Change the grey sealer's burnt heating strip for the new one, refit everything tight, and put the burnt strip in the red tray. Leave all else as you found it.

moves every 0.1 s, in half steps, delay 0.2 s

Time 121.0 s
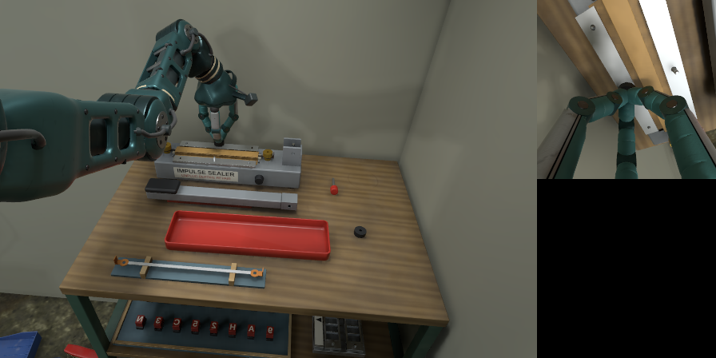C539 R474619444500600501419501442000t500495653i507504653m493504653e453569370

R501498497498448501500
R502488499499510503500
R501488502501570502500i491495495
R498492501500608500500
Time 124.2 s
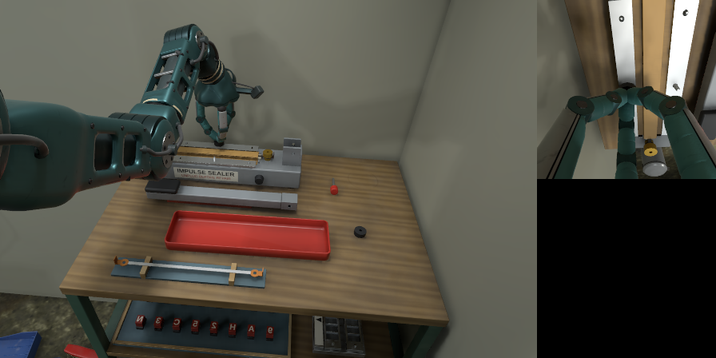C539 R474619444500600501445501416000t500494653i507504653m493504653e455575366

R500486500498558501500
R498490501500602500500
R498494501502620499500
R499506503502604499500
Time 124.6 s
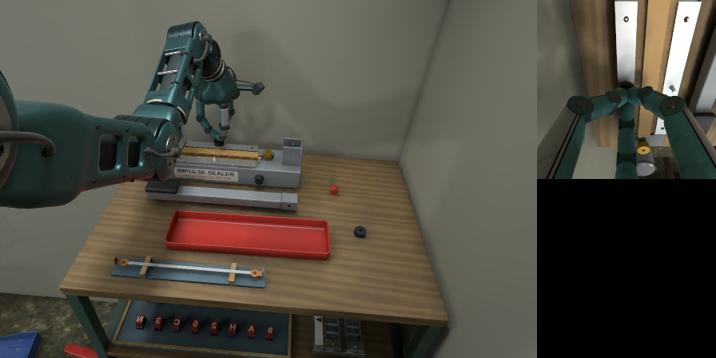C539 R474617444500600499436499423000t500493653i507504653m493504653e456576366

R501530502502560499500
R501542502499502498500
R499534498500442500500
R499534498498400501500
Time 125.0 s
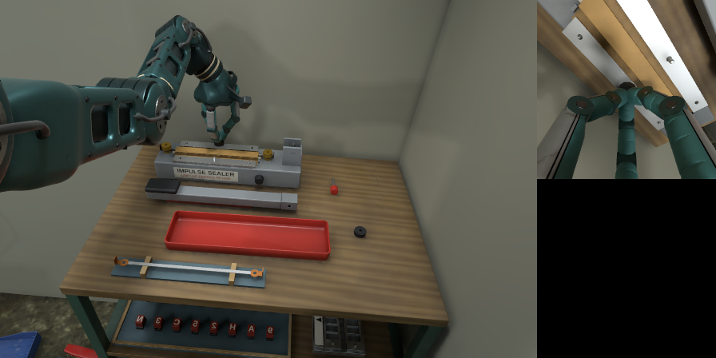C539 R474619444500600501404500471000t500494653i507504653m493504653e453565373

R499534498496380500500t500509497
R502526499496388500500
R502506499498432501500t500508497
R501490497498490501500
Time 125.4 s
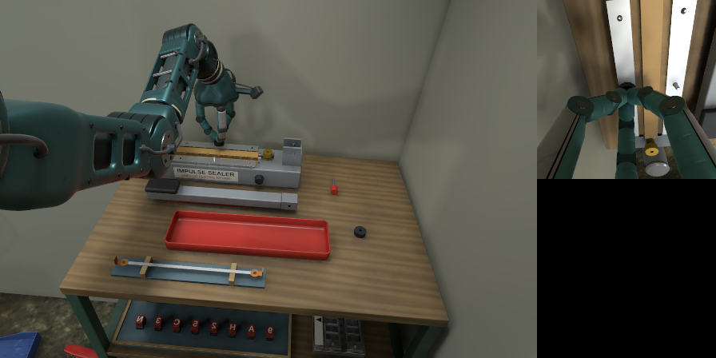C539 R474619444501600501444501417000t500494653i506504653m493504653e455575367

R499488498498554501500
R498488501500598500500
R498494501502620499500
R500504500502608499500
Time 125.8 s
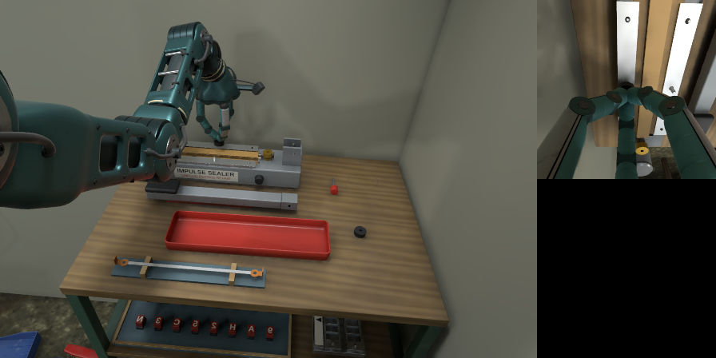C539 R474618444500600499438499422000t500494654i507504653m493504653e456576366

R501526502501564497500
R501540502501508497500
R498534501500448500500t500506498i494496497m506497497
R498534501497402503500t500507496i491495495m508495495
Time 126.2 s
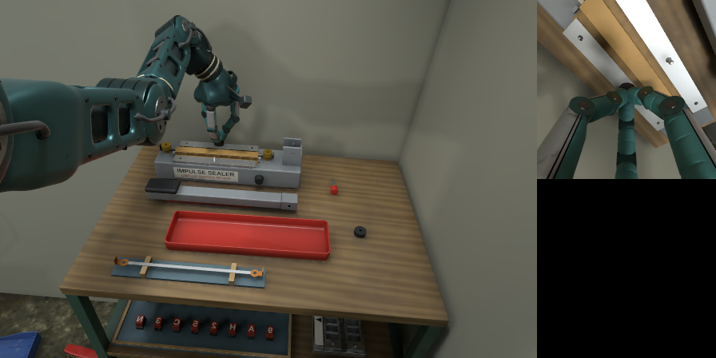C539 R474619444501600500404501471000t500494653i507504653m493504653e453565373

R498534501496382502500
R499528498498386501500
R499508498498428501500
R500490500498482501500
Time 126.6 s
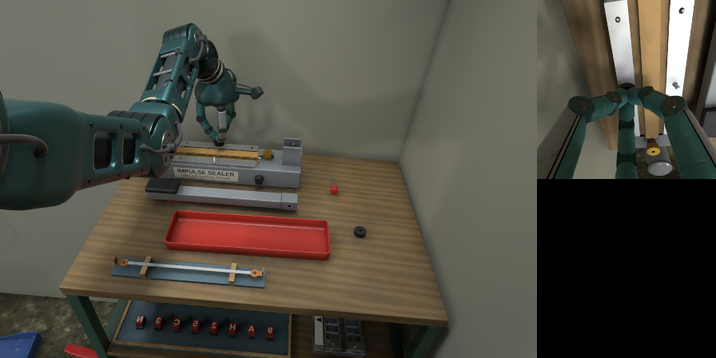C539 R474619444500600501442501418000t500494653i507504653m493504653e455574367

R500486500498548501500t500509497
R498488501500596500500t500508496
R497494499502618499500t500508496
R498502501502612499500
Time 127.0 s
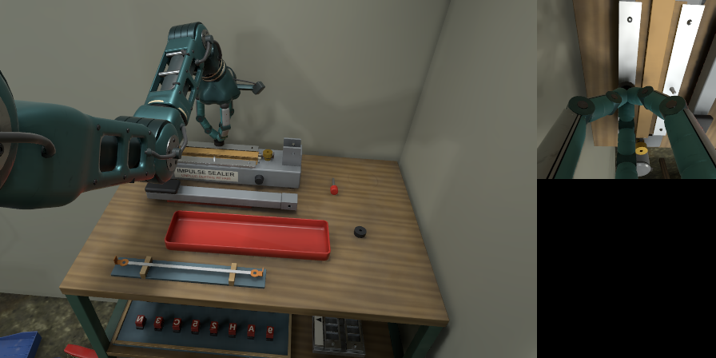C539 R474617444500600499439499421000t500494654i507504653m493504653e456576366

R501524502502570499500
R502540504499514498500
R500534500500452500500
R499534498498406501500t500508497
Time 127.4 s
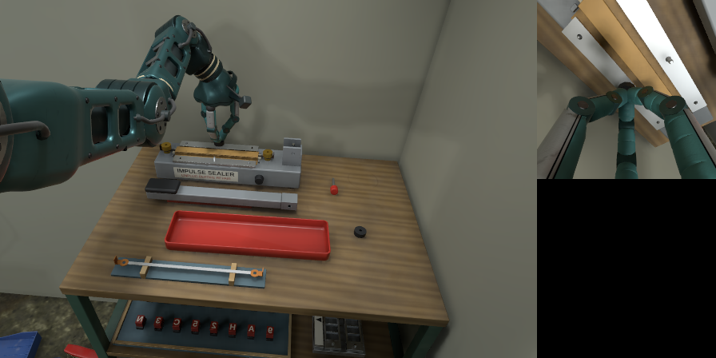C539 R474619444500600500404500471000t500495653i507504653m493504653e453566373

R499534498496382502500t500507497
R500530500496384500500
R500510500498422501500
R502490499498476501500
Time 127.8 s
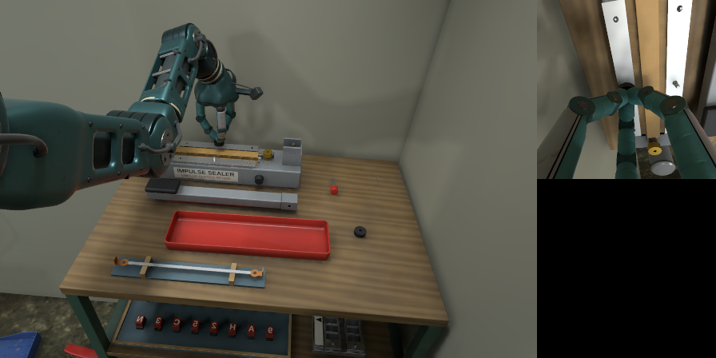C539 R474619444500600501441501420000t500495653i507504653m493504653e455574367

R500486500498542501500
R498488501500592500500
R497496499502616499500
R498500501502614499500
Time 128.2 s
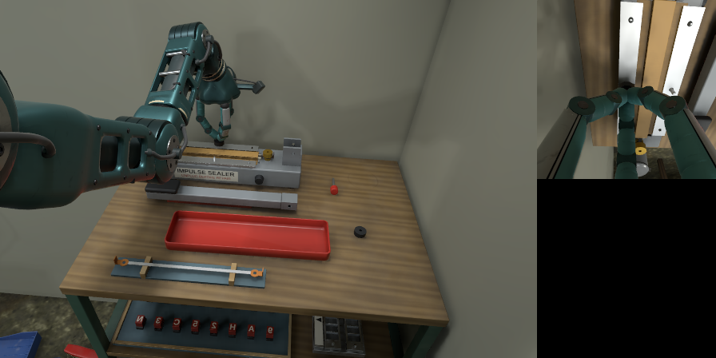C539 R474617444500600499441499419000t500494653i507504653m493504653e456576366

R501522502502574499500
R503540503502522499500
R500536500500458500500t500505497i494497497m505497497
R497534499498410501500t500507497i491495496m508495496
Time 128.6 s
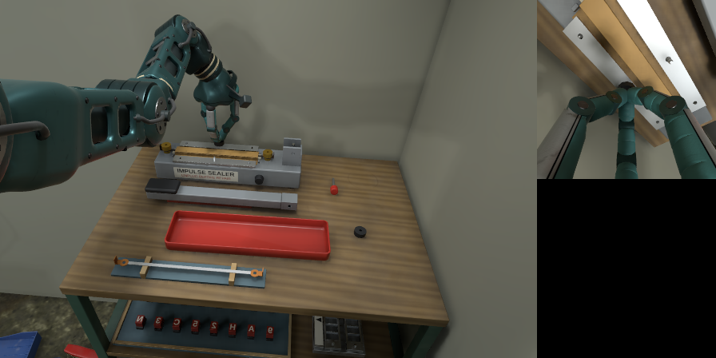C539 R474619444500600501404500471000t500495653i507504653m493504653e453566373

R499534498496384500500
R500530500496380500500
R500512500498418501500
R499492498498464501500
